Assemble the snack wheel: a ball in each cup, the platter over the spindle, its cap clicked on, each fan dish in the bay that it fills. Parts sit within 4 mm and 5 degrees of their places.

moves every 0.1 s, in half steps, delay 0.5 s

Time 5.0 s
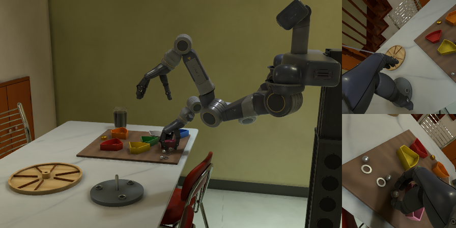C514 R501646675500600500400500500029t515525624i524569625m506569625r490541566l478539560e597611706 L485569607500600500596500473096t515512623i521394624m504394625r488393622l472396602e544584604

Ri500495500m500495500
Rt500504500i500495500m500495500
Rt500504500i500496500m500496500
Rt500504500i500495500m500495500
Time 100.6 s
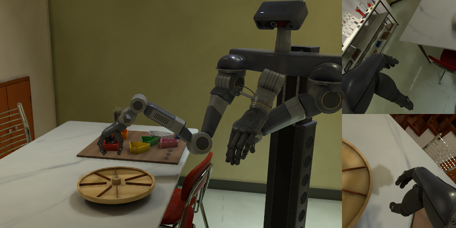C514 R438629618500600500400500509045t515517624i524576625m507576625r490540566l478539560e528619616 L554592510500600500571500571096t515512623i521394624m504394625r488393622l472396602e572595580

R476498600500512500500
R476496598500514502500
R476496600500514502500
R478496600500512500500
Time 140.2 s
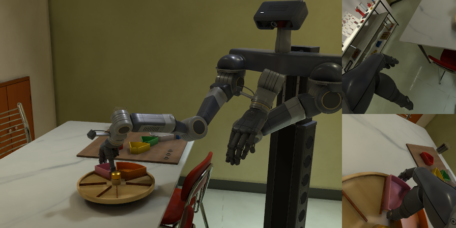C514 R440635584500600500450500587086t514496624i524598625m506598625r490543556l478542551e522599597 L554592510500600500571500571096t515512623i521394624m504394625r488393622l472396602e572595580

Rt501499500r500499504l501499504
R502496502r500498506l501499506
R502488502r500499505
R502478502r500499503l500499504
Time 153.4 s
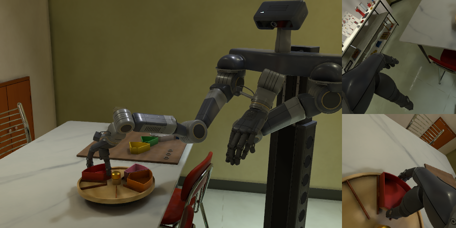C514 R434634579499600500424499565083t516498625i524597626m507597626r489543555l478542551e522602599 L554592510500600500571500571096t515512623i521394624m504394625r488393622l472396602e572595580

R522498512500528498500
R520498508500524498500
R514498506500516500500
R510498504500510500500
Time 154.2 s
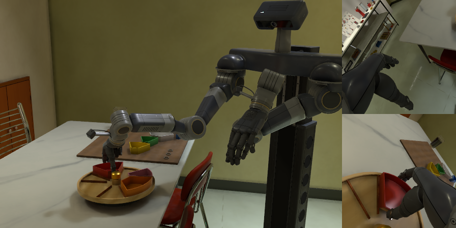C514 R443634585499600501463499593083t515498625i524596626m507597626r489543555l478542551e521598597 L554592510500600500571500571096t515512623i521394624m504394625r488393622l472396602e572595580

Rt501511501i499494501m499495500
Rt500504501i500498501m500498500
Rt499499500i500501500m500501500
Rt499498500i500502500m500502500
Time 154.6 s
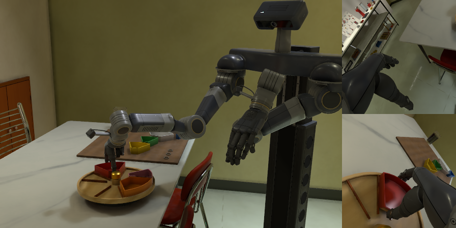C514 R443634585500600501466499594083t515498625i524596626m507597626r489543555l478542551e521597597 L554592510500600500571500571096t515512623i521394624m504394625r488393622l472396602e572595580

Rt500497500i500503500m500504500
Rt500497500i500502500m500504500
Ri500502500r500499501l500499501
Rt500498500i500502500m500502500l500500503
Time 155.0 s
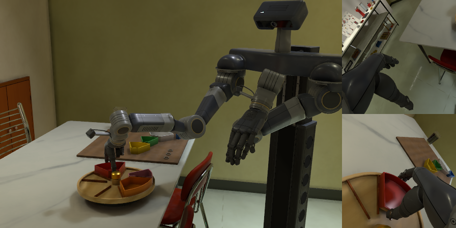C514 R443634585500600501466499594085t515497625i524597626m506597626r489543555l478542551e521597597 L554592510500600500571500571096t515512623i521394624m504394625r488393622l472396602e572595580

R502496502r500498506l501498505
R502488502t500498500r500499504l501497504
R504480504r500498507l501498505e502492492
R506468510500502502500l500500503
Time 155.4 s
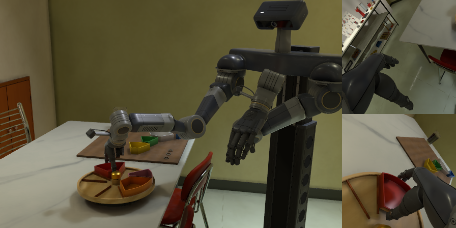C514 R443634585500600501466499594092t515493625i524600626m507601626r489543555l478542551e521597597 L554592510500600500571500571096t515512623i521394624m504394625r488393622l472396602e572595580

R510462520500504500500i500502499r500499505l500500503
R515472542500506500500r500500502
R519488564500510500500r500500502l501500501
R525496582500512500500
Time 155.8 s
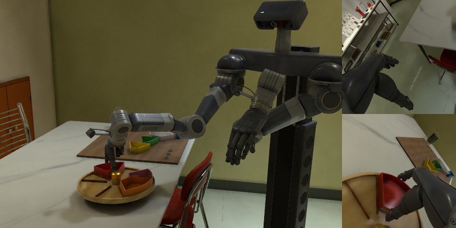C514 R443633585500600501466499594095t515491624i524601626m507602626r490541560l478539556e521597597 L554593510500600500571500571096t515512623i521394624m504394625r488393622l472396602e572595580

R530498592500514500500i500504499e524536512
R532500595500516500500e532524497
R532498597500516500500e530514489
R532498599500516500500e526506488
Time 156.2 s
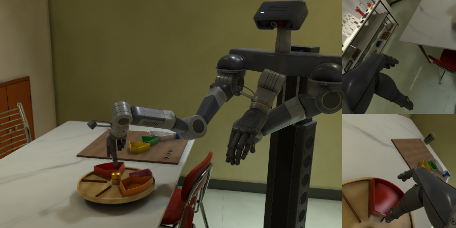C514 R446627592499600501469499595095t515491624i524599626m507602626r490540565l478539559e523601598 L554593510500600500571500571096t515512623i521394624m504394625r488393622l472396602e572595580

R532500597502516500500e520500488
R532500597502516500500e510504496
R532500597500516498500e502502498
R532500599500516498500e496502506
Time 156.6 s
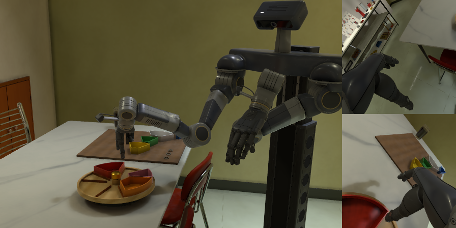C514 R452626612499600500480500598096t515491624i524602626m507602626r490540566l479539559e529608599 L554592510500600500571500571096t515512623i521394624m504394625r488393622l472396602e572595580

R532500597502516500500e490508516
R532500597502516500500
R532498599500516500500
R530498598500516500500
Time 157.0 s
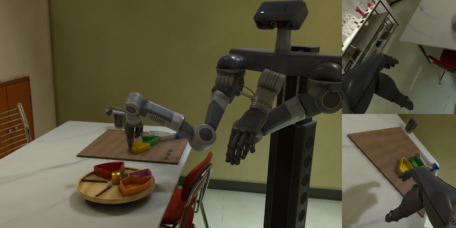C514 R459627634499600500492500600096t515491624i524603625m507602626r490540566l479539559e532608598 L554593510500600500571500571096t515512623i521394624m504394625r488393622l472396602e572596580

R532500597502516500500
R532500597502516500500
R532498597500516502500
R532498597500516502500e465492533
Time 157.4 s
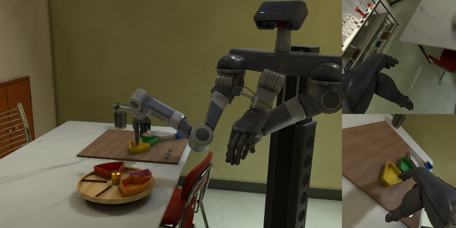C514 R466627656500600500505500600096t515491624i524603625m507602626r490540566l479539559e529610603 L554592510500600500571500571096t515512623i521394624m504394625r488393622l472396602e572595580

R532498597500516500500
R532500595500516500500
R532502595502516500500
R530510594502516500500
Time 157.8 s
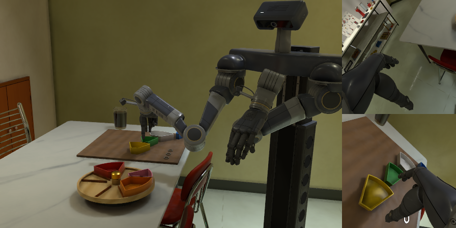C514 R472627678500600500517500599096t515491624i524603625m507602626r490540566l479539559e523612610 L553592510500600500571500571096t515512623i521394624m504394625r488393622l472396602e572595580

R528520588500514500500
R525530572500510502500
R519534552502508502500
R513526530502506500500
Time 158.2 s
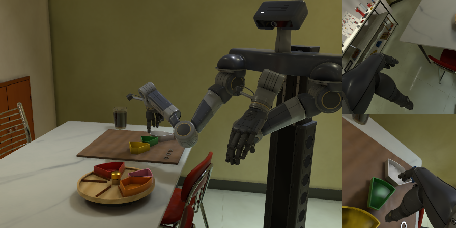C514 R479627699500600499529501596096t515491624i524603625m507602626r490540566l479539559e514610620 L553592510500600500571500571096t515512623i521394624m504394625r488393622l472396602e572595580

R506516514
R504508504
hold
hold
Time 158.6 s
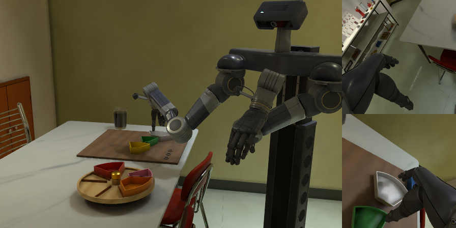C514 R485633717500600499538501592096t515491624i524603625m507602626r490540566l479539559e511610629 L553592511500600499571500571096t515512623i521394624m504394625r488393622l472396602e572595580

hold
R500502500
R500508498
R502518498
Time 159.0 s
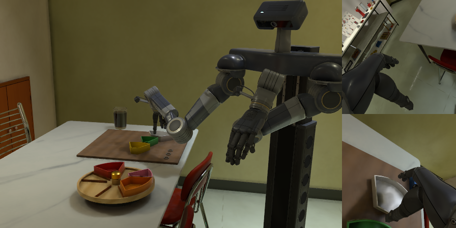C514 R486636720500600499540501592096t515491624i524603625m507602626r490540566l479539559e511611631 L553592510500600500571500571096t515512623i521394624m504394625r488393622l472396602e572595579

R502524500
R502520500
R502512500
hold
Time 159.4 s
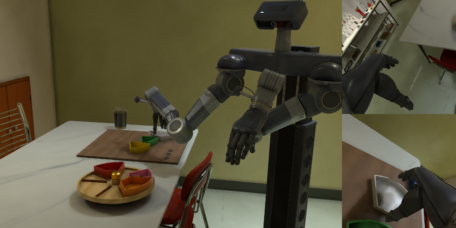C514 R485637720500600500540500592096t515491624i524603625m507602626r490540566l479539559e511611631 L553592510500600500571500571096t515512623i521394624m504394625r488393622l472396602e572595580

hold
hold
Rt500511501i500493500m500493500
Rt500513501i500490500m500489500
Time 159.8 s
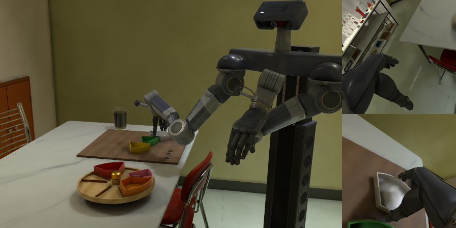C514 R485642720500600500540500592096t515491624i524603625m507602626r490540566l479539559e513613630 L553592510500600500571500571096t515512623i521394624m504394625r488393622l472396602e572595580

Rt500506500i500490499m500489499
Rt500501501i500502500m500501500
Rt501510502i499501501m499500500r500501498l500500499
Rt501518502i499498501m500498500r500500497l500500497
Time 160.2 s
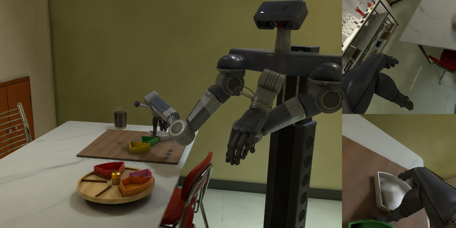C514 R485642720500600500540500592096t515491624i524602625m507602626r490540566l479539559e513613630 L553592510500600500571500571096t515512623i521394624m504394625r488393622l472396602e572595580

R502496500t501517501i499493501m500493500l501500497
R502490500t500514501i500491502m500491500r500500497
R504480500m500490500r500500497l501501498
R504468500l500500498
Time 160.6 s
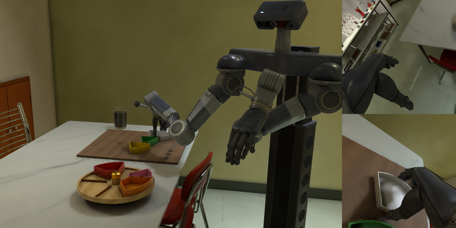C514 R485642720500600500540500592086t515496624i524597625m507597625r490540566l479539559e513613630 L553592510500600500571500571096t515512623i521394624m504394625r488393622l472396602e572595580

R502462500r500500497l500500498
R502460500t500515501m500492500l500500498
R504466500
R504476500r500501497l500501498
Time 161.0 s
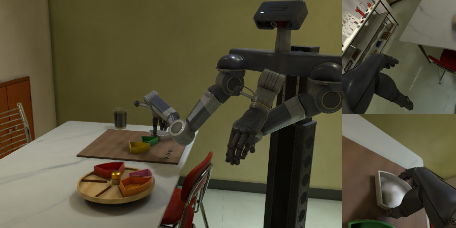C514 R485641720500600500540500592083t515500625i524598626m506598625r490540563l479540556e512612631 L553592510500600500571500571096t515512623i521394624m504394625r488393622l472396602e572595580

R502486500
hold
Rt500515501r500501499l500501499
hold
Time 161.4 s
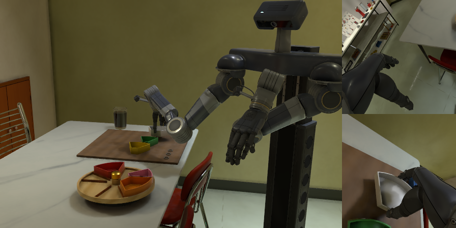C514 R485633720500600500540500592083t515499625i524597626m506597625r490540560l479540554e510609631 L553592510500600500571500571096t515512623i521394624m504394625r488393622l472396602e572595580

hold
Ri499493501r500501499
hold
hold
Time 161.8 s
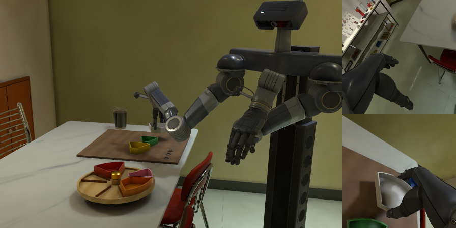C514 R485631720500600500540500592083t515499625i524597626m506597625r490541557l478541552e509609631 L553592510500600500571500571096t515512623i521394624m504394625r488393622l472396602e572595580

R504500500
hold
hold
hold
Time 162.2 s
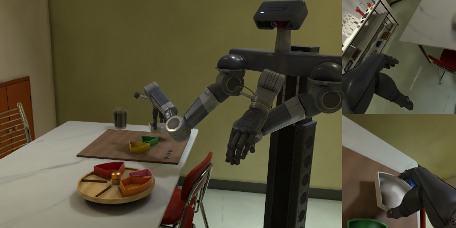C514 R485631720500600500540500592083t515499625i524597626m506597625r490542556l478542551e509609631 L553592510500600500571500571096t515512623i521394624m504394625r488393622l472396602e572595580

R500488490500496500500
R496476476500490500500
R489458454502482500500
R481446434502472500500
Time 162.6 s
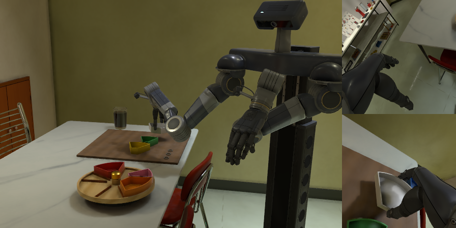C514 R485631720500600500540500592083t515499625i524597626m506597625r490542556l478542551e509609631 L553592510500600500571500571096t515512623i521394624m504394625r488393622l472396602e572595580

R477452416500464500500t499515501i500493501r499501499
R474466404498458500500
R472482400498458500500
R470494400500458500500
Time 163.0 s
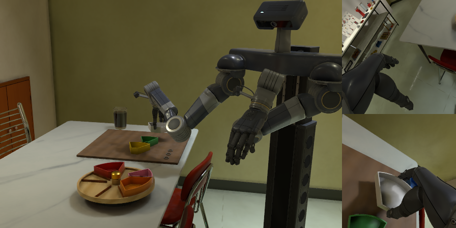C514 R484628716500600500535500594083t515499625i524597626m506597625r490542556l478542551e510609628 L553592510500600499571500571096t515512623i521394624m504394625r488393622l472396602e572595579

R472500400500456500500
R472498400498456502500
R472498400498456502500
R472498400498456500500e539506469
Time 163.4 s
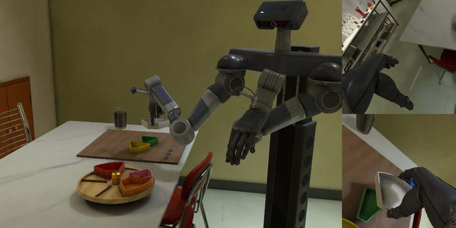C514 R478619697500600500507500600083t514499625i524597626m506597625r490543556l478542551e517611617 L554593510500600500571500571096t515512623i521394624m504394625r488393622l472396602e572595580

R470498400500458500500
R470498398500458500500
R472498398498456500500
R472498400498456500500t501514501i499493501
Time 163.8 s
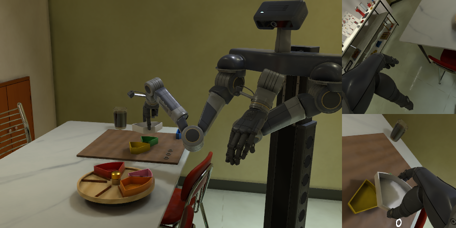C514 R471618674499600500473500596083t514499625i524597626m506597625r489543556l478542551e528615609 L553592510500600499571500571096t515512623i521394624m504394625r488393622l472396602e572595580

R472498400498456500500
R470498400498456502500
R470498400500458502500
R472498400500458500500
